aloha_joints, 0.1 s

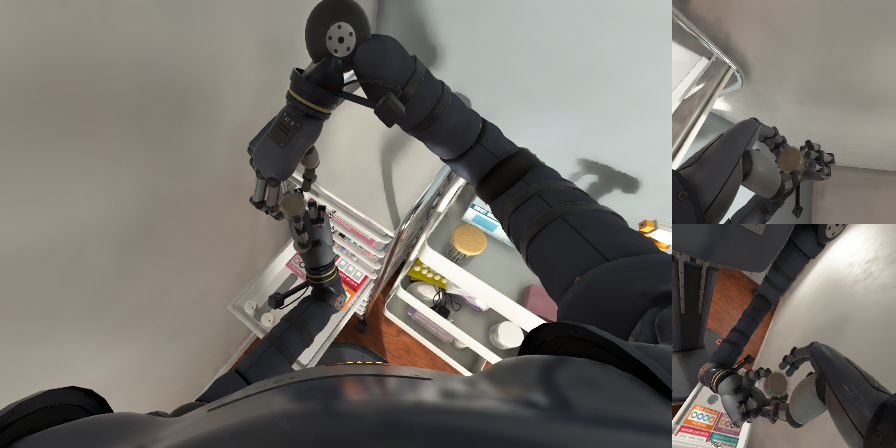R joints 58 15 -51 105 93 -98 -44, 380 26 1039, 0 1 -100, -59 80 1, 46, tips 12 19 124, 23 81 126, 6 77 125, -10 42 59, -22 41 54. L joints -2 -1 -47 79 30 82 122, 377 24 1012, 0 0 100, -98 -21 0, 28, tips 21 -23 124, 22 -70 126, 5 -63 124, -10 -43 56, -22 -42 51. Torso joints 730. Camera 115 -8 1423, 48 -6 -88, -12 -99 0
[-0.027, -0.010, -0.814, 1.377, 0.517, 1.431, 2.127, 0.29, 0.021, -0.023, 0.124, 0.022, -0.070, 0.126, 0.005, -0.063, 0.124, -0.010, -0.043, 0.056, -0.022, -0.042, 0.051, 1.013, 0.259, -0.882, 1.836, 1.624, -1.718, -0.774, 0.47, 0.012, 0.019, 0.124, 0.023, 0.081, 0.126, 0.006, 0.077, 0.125, -0.010, 0.042, 0.059, -0.022, 0.041, 0.054, 0.730]

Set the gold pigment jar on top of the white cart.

[-0.028, -0.009, -0.814, 1.380, 0.518, 1.428, 2.129, 0.14, 0.020, -0.057, 0.111, 0.021, -0.048, 0.119, 0.006, -0.056, 0.121, -0.010, -0.043, 0.056, -0.021, -0.042, 0.051, 1.013, 0.260, -0.883, 1.835, 1.624, -1.718, -0.772, 0.50, 0.014, 0.017, 0.124, 0.023, 0.078, 0.126, 0.007, 0.081, 0.126, -0.010, 0.041, 0.064, -0.021, 0.040, 0.057, 0.730]
